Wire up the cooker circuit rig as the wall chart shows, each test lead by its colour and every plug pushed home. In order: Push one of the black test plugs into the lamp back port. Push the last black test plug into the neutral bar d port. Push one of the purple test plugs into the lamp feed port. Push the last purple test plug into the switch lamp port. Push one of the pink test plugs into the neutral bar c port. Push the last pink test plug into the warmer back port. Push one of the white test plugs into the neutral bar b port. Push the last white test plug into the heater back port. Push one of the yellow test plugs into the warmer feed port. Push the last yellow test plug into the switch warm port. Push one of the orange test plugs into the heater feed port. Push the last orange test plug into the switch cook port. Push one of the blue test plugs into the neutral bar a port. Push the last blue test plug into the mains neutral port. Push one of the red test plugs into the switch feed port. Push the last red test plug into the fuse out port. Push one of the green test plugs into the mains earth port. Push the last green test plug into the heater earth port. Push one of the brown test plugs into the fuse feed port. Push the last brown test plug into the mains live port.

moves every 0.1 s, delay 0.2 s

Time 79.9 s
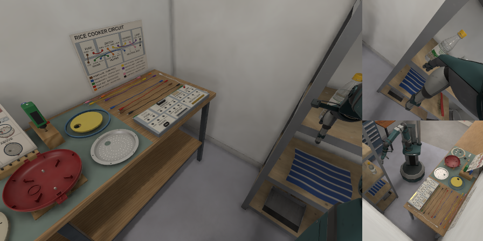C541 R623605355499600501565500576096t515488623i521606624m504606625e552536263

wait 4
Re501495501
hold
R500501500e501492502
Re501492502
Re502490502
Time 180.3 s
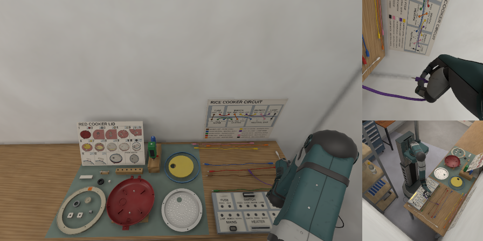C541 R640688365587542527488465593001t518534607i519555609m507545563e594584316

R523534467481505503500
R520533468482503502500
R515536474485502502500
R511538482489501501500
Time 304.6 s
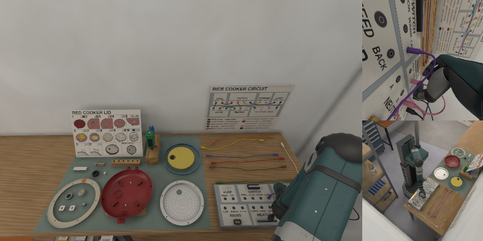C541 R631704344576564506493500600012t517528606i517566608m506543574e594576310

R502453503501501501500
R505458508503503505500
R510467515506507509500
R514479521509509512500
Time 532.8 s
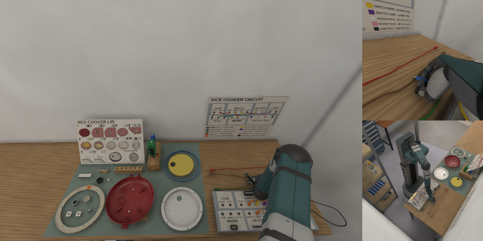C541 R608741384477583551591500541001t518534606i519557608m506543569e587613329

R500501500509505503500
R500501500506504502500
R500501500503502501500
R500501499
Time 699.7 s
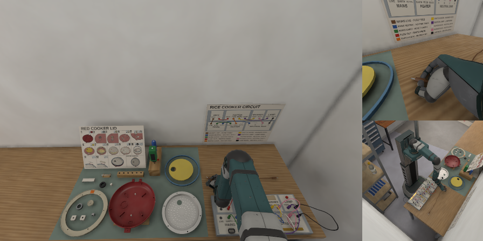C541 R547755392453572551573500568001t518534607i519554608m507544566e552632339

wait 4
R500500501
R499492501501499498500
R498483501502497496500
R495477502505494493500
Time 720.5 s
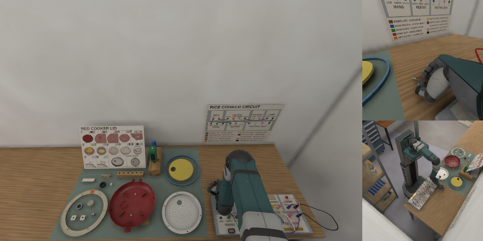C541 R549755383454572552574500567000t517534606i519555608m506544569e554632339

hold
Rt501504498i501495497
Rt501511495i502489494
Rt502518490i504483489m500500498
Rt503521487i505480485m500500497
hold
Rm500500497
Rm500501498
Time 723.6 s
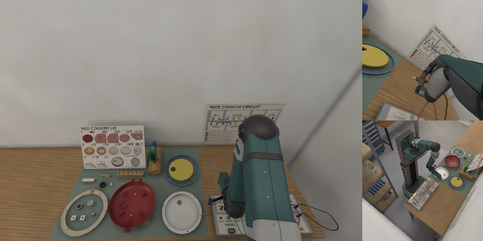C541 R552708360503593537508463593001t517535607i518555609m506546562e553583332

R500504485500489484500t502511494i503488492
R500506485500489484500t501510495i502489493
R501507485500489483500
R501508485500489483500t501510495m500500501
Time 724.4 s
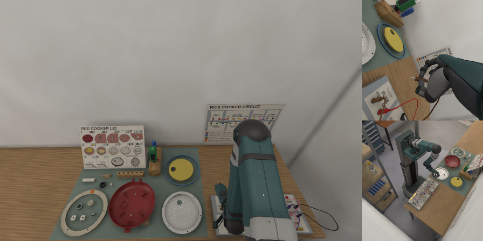C541 R553712348535584542463471588001t517534607i524555609m506546562e551592335

R501508484500490483500t503511494
R501508484500490483500
R501508484500490483500
R501509484501490483500
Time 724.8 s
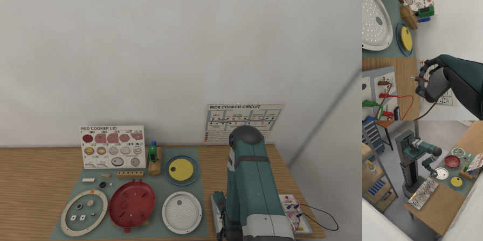C541 R554715341548573548444483581001t517534607i524555609m506546562e550601338

R502515485501490483500
R502522486500491485500i498489492
R501530491500494490500
R501534495500497495500
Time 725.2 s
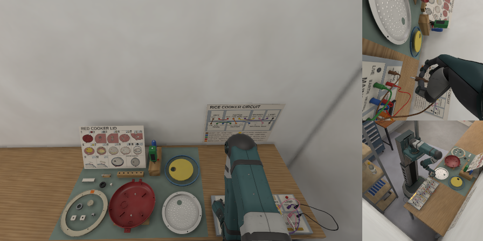C541 R555720335556561556431497572001t517534607i522555609m506546562e549615340

R500529498t503512494
R500521499t503514492i503488492
R500511500t503516491i503486490
Rt502513493i502489493
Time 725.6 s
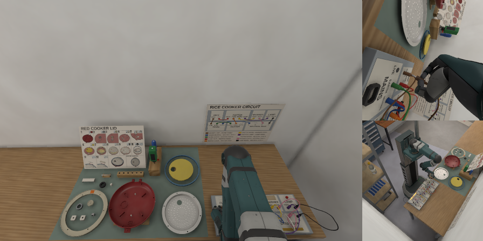C541 R555732334558558558429500570001t519534607i519555609m506546562e549628340

Rt502511494i502490494
Ri501490493
Ri499489493
hold
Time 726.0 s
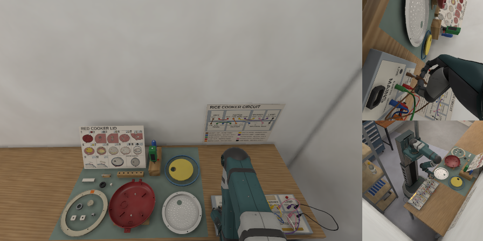C541 R555733334558558558429500571001t519535607i521555609m506546562e549629340

hold
hold
hold
R500488500
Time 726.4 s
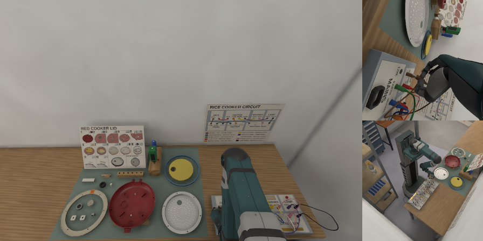C541 R555733334558558558429500571001t519534607i520555609m506546562e549629340

R500476501
R501467504499502503500
R502465509499505507500t502512494i501489492
R503476514498508511500t502511495i500490493
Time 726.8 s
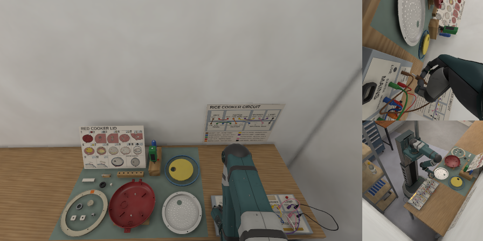C541 R555725335557559557430500571001t519534607i520555609m506546562e549620340

R504489517497510514500
R504498519496511515500i502490494
R504501520496512515500
R504503519497512515500
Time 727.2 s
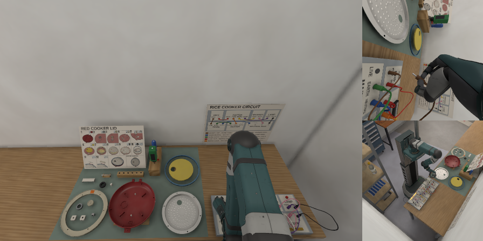C541 R556719341552572547441490580001t519534607i519555609m506546562e551604339

R504503519497512515500
R504503519497512515500
R504503519497512515500t501512493i502489493
R504503519497512515500t501511494i502490494
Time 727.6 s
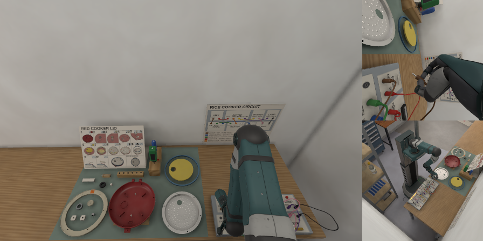C541 R558721349542584535459483589001t520534607i519555609m506546562e554596336

R504502519497512514500
R505503519497512514500t501513493i500487491
R505503519497513514500t502510494i501490493
R505503519497513514500t501511494
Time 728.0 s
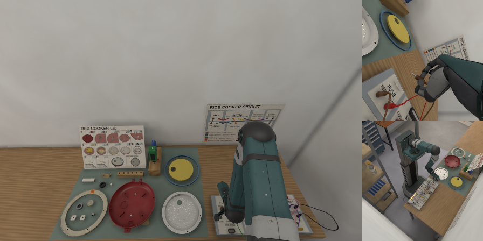C541 R559722356528593525479480596001t519535607i519555609m506546562e556592335

R505503519497513514500t501513493i501488492
R504503519497513514500t501512494
R504503518497513513500t501510495i499489493
R505503518497514513500t501511494i500488492
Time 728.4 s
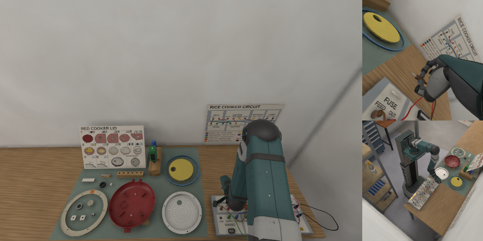C541 R560724364513598517502483598001t519535607i521555609m506546562e558589334

R506504518498514513500i500489493
R505504519498514513500
R505505519498514513500
R505507519498514512500
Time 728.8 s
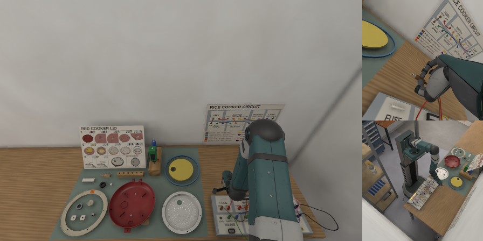C541 R562726372497599513524489596001t519535607i521555609m506546562e559589333

R504511518497514512500
R501521516498511510500
R498532513499507507500t502513493i500487491
R495536509t502515492i501486490
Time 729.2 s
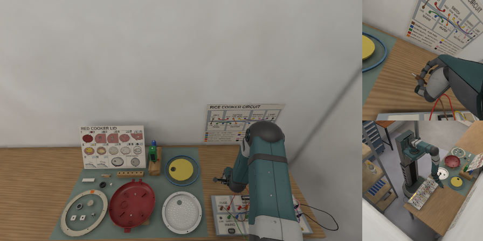C541 R562731379482598511543498590001t519535607i521555609m506546562e560594335

R494535505500500501500t502517490i501484488
R494533503t503519488i503483487
R493532503500499500500t502521486i504481486
R489526504500497500500
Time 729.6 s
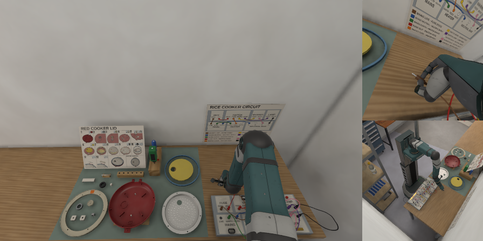C541 R560746382479597511545500589001t519535607i519555609m506546562e559608338

R485518506500496500500
R486510506t502520487i504482487
R489506505501498500500t502516490i503485490m500500499
R494502503t501512493i502489493
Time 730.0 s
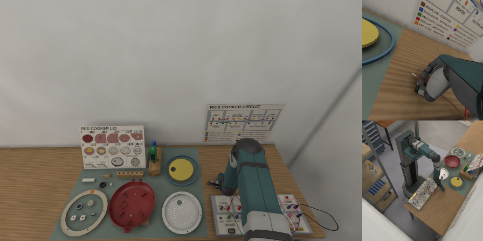C541 R555755384478597509541500591001t519535607i519555609m506546562e556617340

R497501501500499500500t501510494i502490494
hold
Rm500500501
Rt500508496i501492495
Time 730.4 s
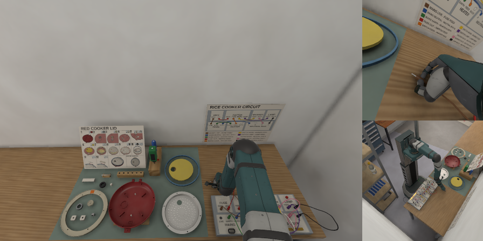C541 R553755385478597510540500592001t520535607i519555609m506546562e555618340

Rt500503499i500497499m500499500
Rt500499500i500501500m500500499
Rt500496501i500503500
Rt500494501i500505500
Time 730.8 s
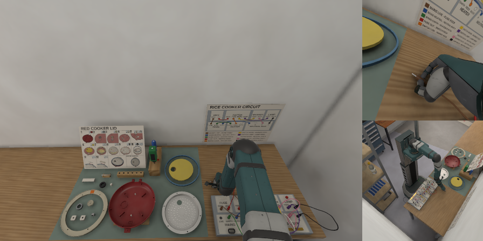C541 R553755385478597510540500592001t519534607i519555609m507545562e555618340

R501500500t498492499i499512499m500499505
Rt499495500i499510499
Rt499499499i499506499m500498508
Rt499501500i499501500m500499508
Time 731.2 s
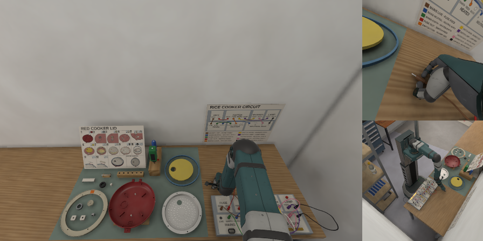C541 R553755385478597510540500592014t518527607i518566608m506544565e555618340

Ri500499500m500500506
R500498500i500499500m500500504
R500490499
R502480498500501500500
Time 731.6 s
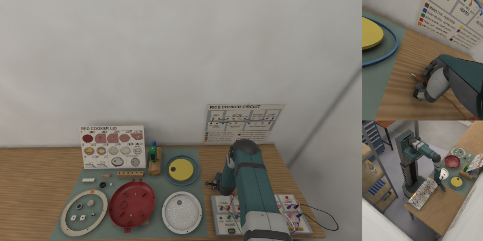C541 R553755385478597510540500592013t517527607i517566608m506544573e555617340

R509474493501503501500
R515475487501505501500
R514481486500505501500
R510487490500504501500
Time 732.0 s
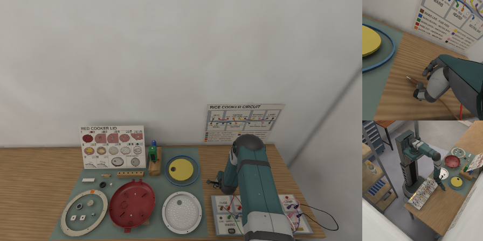C541 R556746382478597511544499590012t517527607i517566608m506543574e557608339

R505494495
hold
hold
hold
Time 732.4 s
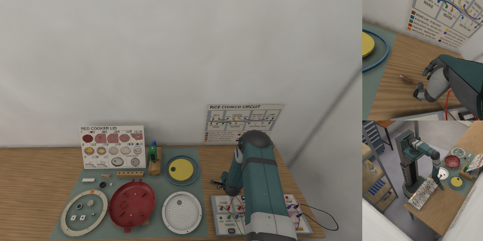C541 R559742379477597512547500588012t517527607i517566608m507543574e559605338

hold
R494508506500498500500
R487517512499496499500
R484525514499495499500
R485526513500495499500
R491522508
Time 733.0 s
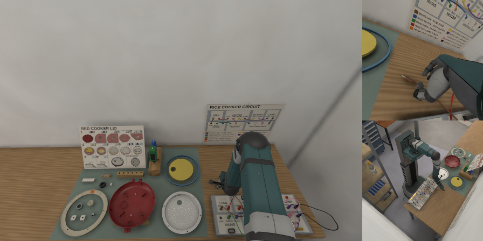C541 R555747382478597511543500590012t517527607i517566608m507543574e556611339

R497514503
R500507500500500500500
hold
hold
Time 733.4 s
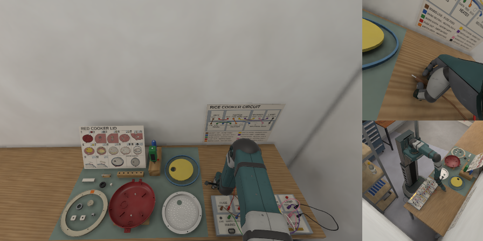C541 R552755385478597510540500592012t517527607i517566608m507543574e554618340

R500500499t500505500i500495500
hold
Ri501495500
Ri501495500
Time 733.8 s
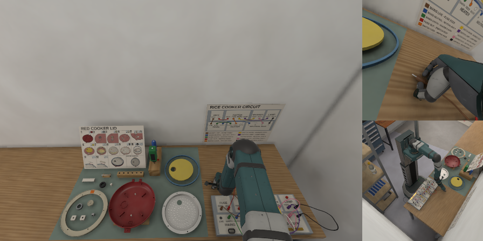C541 R552755385478597510540500592008t517531607i518563608m507543574e554618340

Rt500501500i500495500
Rt500502500i500495500
Rt500503500i500495500
Rt501504500i501495500
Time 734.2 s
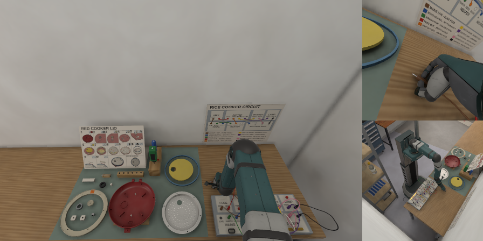C541 R552755385478597510540500592002t517533607i518557608m507543574e554618340

Rt501500499i501498499
Rt501501498m500500498
Rt500501498i500499498m500500497
Rt500504498i500497498m500500497
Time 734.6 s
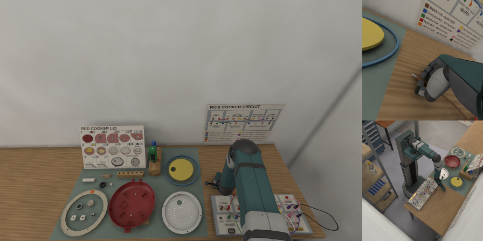C541 R552755385478597510540500592001t518533607i519556608m507543573e554618340

Rt500503499i500497499m500500497
hold
hold
hold
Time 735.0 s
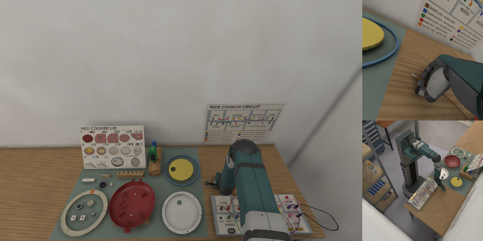C541 R552755385478597510540500592000t518534606i519555608m507543570e554618340

hold
R500500500501503502500
R500501500503507505500
R500501499505511508500
R500501499506513510500
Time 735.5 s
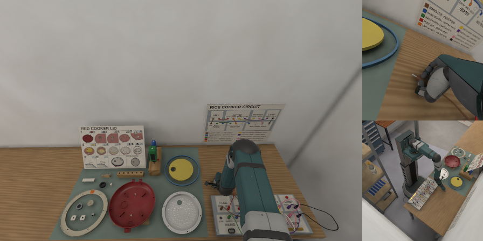C541 R552755385476596512543500590000t518534606i519555608m507543569e555618340

R500501500507514512500
R500502500508514512500
R500502499509513512500
R500502499510512511500
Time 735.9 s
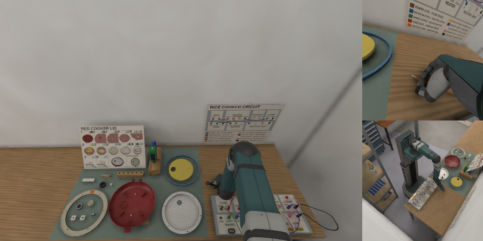C541 R552755386465590525559500581000t518534606i519555608m507543569e555622340

R500502499511511511500
R500502499511510511500
R500502500509507508500
R500502500506505506500
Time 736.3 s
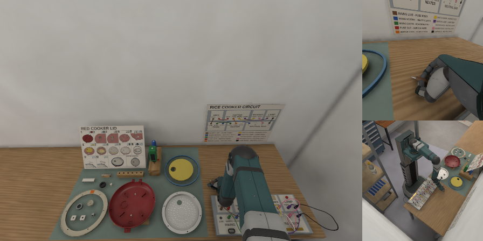C541 R552755386457579544572500570000t518534606i519555608m507543569e555629339

hold
hold
hold
Rt501507497i502492496
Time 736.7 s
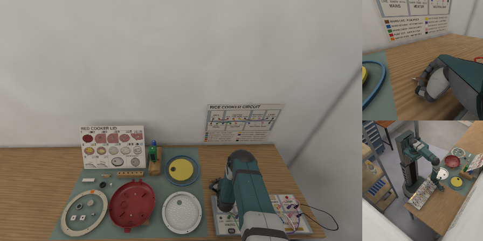C541 R552755386455572553576500565000t518534606i519556608m507543569e555631339

Rt502514492i503486491m500501499
Rt503521487i504480486m500500497
hold
Rm500500497
